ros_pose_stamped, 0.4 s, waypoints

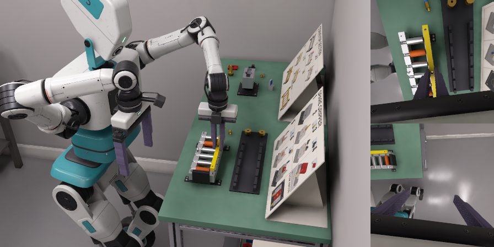R 381 -337 1145, 0 0 -100, 0 -100 0, 128. L 484 41 941, 0 0 -100, 98 19 0, 13. Base. Camera 948 -1203 1956, -35 74 -57, 92 40 -5
right_pose: {position: {x: 0.3808, y: -0.3366, z: 1.1453}, orientation: {x: -1.000, y: 0.000, z: 0.000, w: 0.000}}
right_gripper: {position: 0.1280}
left_pose: {position: {x: 0.4837, y: 0.0406, z: 0.9411}, orientation: {x: 0.638, y: 0.770, z: 0.001, w: 0.001}}
left_gripper: {position: 0.0134}
base: {forward: 0.0000, left: 0.0000, turn_left: 0.000}

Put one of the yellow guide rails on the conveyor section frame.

right_pose: {position: {x: 0.3809, y: -0.3365, z: 1.1453}, orientation: {x: -1.000, y: 0.000, z: 0.000, w: 0.000}}
left_pose: {position: {x: 0.4838, y: 0.0407, z: 0.9302}, orientation: {x: 0.638, y: 0.770, z: 0.001, w: 0.000}}
left_gripper: {position: 0.0002}
